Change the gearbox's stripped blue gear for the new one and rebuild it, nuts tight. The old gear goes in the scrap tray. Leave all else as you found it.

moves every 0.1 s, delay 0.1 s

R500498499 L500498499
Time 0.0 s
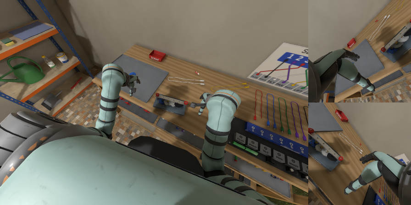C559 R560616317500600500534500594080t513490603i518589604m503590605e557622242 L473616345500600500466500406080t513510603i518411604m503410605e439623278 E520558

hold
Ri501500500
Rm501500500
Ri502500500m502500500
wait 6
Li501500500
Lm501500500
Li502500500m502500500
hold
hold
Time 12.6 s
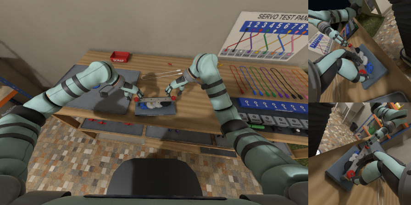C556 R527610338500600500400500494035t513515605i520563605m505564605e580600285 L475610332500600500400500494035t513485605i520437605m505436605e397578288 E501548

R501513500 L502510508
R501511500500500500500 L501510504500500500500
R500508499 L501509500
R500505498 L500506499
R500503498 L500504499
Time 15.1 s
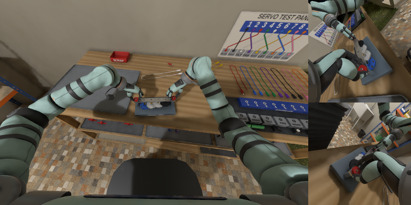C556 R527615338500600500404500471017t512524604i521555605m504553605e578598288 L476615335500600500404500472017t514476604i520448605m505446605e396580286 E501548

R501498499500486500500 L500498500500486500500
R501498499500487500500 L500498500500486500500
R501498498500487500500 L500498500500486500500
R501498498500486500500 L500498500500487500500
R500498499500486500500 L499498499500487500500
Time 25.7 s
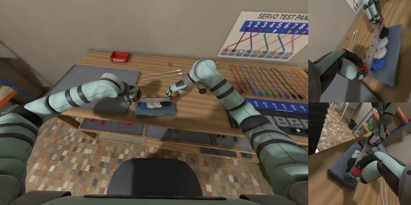C556 R528615338500600500402500479017t510524604i520554605m504555605e592589289 L476614335500600499465499406018t512476604i520446605m506445606e397578288 E501548

R500499498499447500500 L500500498500446501500
R499499498500447499500 L500499498500446501500
R500499498500451499500t503514496i499495498m500493497 L501499498501451502500t502487496i499506498m499508497e538491524
R500498498500470499500t500505499i500498500m500498500 L501498499501470502500t500495499i499502499m500503499
R500497498500489499500t499500500i500501500m500501500 L501497499t500501500i500499500m500499500e509486510
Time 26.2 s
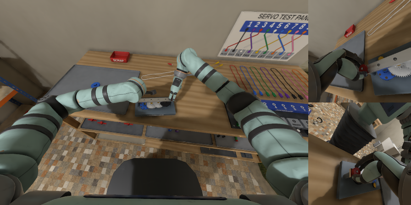C556 R528615338500600500453500412018t511522604i520554605m504554605e578576301 L476615335501600500550499413019t512477604i520446605m505446606e414577298 E501548

Rt499499500i500501500m500502500 L500497498500498501500t500501500i500498500m500498500
R500498498501504500500t499499500i500502500m500503500 L500498498500503501500t500501500i500498500m500498500
R500498499501523500500t500499499i500503500m500503500e510515491 L500498499499523500500t500502500i500498500m500498500
R500499498500543499500t500496499i500506500m500506500 L500498498499543500500t500506500i500494500m500493500
R500499498500552500500t501496500 L500498498501551500500m500493499e464506477
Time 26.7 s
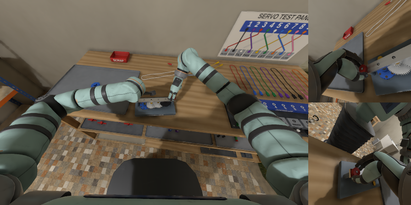C556 R527614337501600500427501431025t510519604i520557605m504558605e583581297 L476614335500600498520498402026t512480604i521442605m506441606e408579294 E501548

R500498499500553501500t502497500i500505500m501504500 L500498499501554499500t501504500m500495499
R501499500500553501500e524524472 L500499500500554499500m500499499
R501499500500554500500 L499498500501554499500i499500500m500501500
R500499499500554500500e517518475 L499498500501554499500
R500499499501553501500 L499498500500553499500
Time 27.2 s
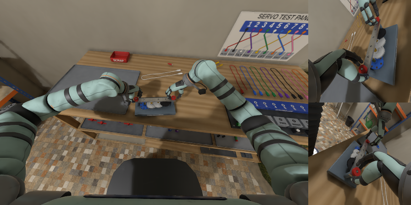C556 R528614338501600499404502527033t512517604i520562605m505562605e596593284 L476614335499600500426499432033t513484604i520438605m506437605e393574286 E501548

R500499499501553501500 L500498500499553499500
R500499499501553500500e496512491 L500498500499554499500e516502513
R500498499501553500500 L500498500499554499500
R499498499501554500500 L501498499499554499500
R499498499501554500500e464516507 L501498499500554499500
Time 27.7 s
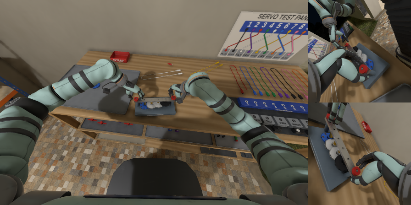C556 R528614338500600499472501596033t512517604i520562605m505562605e593599280 L475614335499600500404499527033t513484604i520438605m506437605e402573294 E501548

R500498499501553500500t501503500i500498500m500497500 L501498499500553500500t500498500i500502500m500503500
R500498499501548499500t501505500i500496500m500495500 L501498499500548500500t500495500i500504500m500505500
R499497499501543499500e426527487 L501498499500543501500i500504500
R498498498500534498500t500504500i500496500m500495500e425524479 L500498498500534501500t500496500i500504500m500505500
R498500497500517498500t500503500i500496500m500495500 L500499498500518501500t500496500i500504500m500505500
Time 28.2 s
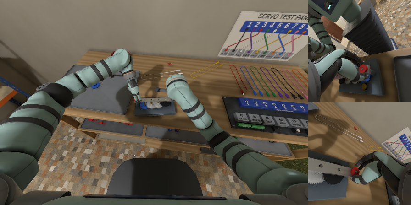C556 R528614338498600499554502584024t513521604i520558605m505557605e560612275 L475614335500600500457500590024t513479604i520442605m505442605e420568304 E501548

R499501498t500503500i500496500m500495500 Li500504500m500505500
Rt500503500i500501500m500500499 Lt500501500i500504500m499500500
R500499499500500499500t500499500i499500500m500499499 Li500505500m500499500
Rt500506498i499497499m500496498 Lt500496499i500501499m500503499
Rt501513496i499492498m500492497 L500499499t500488497i499504498m500506498
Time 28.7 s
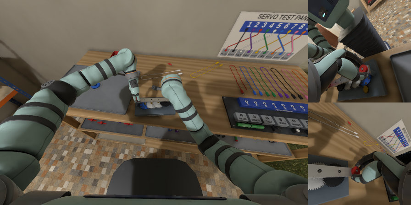C556 R528615338500600500557500582021t513522604i520557605m505556605e558613274 L476615335500600500461500592022t513480604i520446606m505444605e421568305 E501548

Rt502518495i499490498m500490497 Li499504498m500507498
Ri499491498 Lt501488497i499506499
R500498499500490500500t502517495e520496506 L500499499500490500500t501487497i499506499m500507498
R500498499500468500500 L500499499500468500500
R500499499500452500500e584469520 L500499499500452500500t501486496i499507498m499507497
R500499499499447501500 L500499499500447500500t502483495m499508496
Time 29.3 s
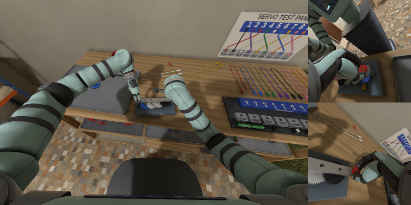C556 R528615338501600500528500596018t513524604i520555605m506554605e579606280 L476615335499600500434499575019t513478604i520446605m506446605e412571300 E501548

R500499499499446501500 L500499499501447499500t502482494i499508497m499509496
R500499498499446501500 L500499499501447499500m500508497
R499499498499446501500e525487496 L499499499500446499500
R499499498500446501500 L499499499500446499500e476500482
R500499498500447501500 L500499498501447499500
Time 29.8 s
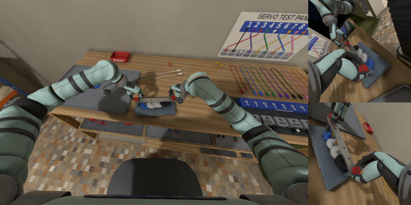C556 R528615338502600499433502574018t513525604i520556605m505555605e598595280 L475615336499600499402498482018t513477604i520446605m505446605e394573288 E501548

R500499498499447501500e495488514 L500499498501447499500
R499499498499446501500 L500499498500447500500
R499499498499446501500 L500499498500447500500e515513507
R500499498499446500500 L500499499501446500500
R499499498500446500500 L500499499501446500500
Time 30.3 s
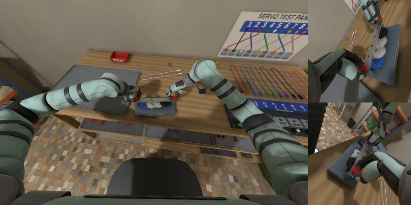C556 R528615338501600500402501481018t512524604i520555605m505555605e592586291 L475615335500600498463498407018t512476604i520446605m505446605e398576289 E501548

R500499498500447500500 L500498498501446501500
R500499497500447500500 L501498498501446501500
R500498498500457499500t501509497i499496499m500495498 L501498499501457501500t501491498i499505499m500505498
R500497498500478499500t500501500i500499500m500499500 L501496499501479502500t500499500i500501500m500501500
Rt500499500i500501500m500501500 L501496498500494502500t500501500i500499500m500499500
